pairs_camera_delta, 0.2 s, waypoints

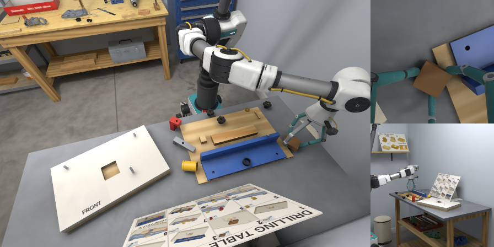R 441 73 723, -11 64 76, -81 -50 30, 58, tips 0 -33 199, 32 17 199, -32 17 199. Base. Camera 654, -2 -61 -79

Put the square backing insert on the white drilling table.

position x=-14 y=-20 z=-29 rotation rx=-0.2 ry=+0.0 rz=+0.0 grip=-15 thumb thumb_x=+0 thumb_y=+6 thumb_z=-1 index index_x=-15 index_y=-5 index_z=-3 middle middle_x=+15 middle_y=-5 middle_z=-3 | base forward=+0 left=-1 turn_left=+0.0
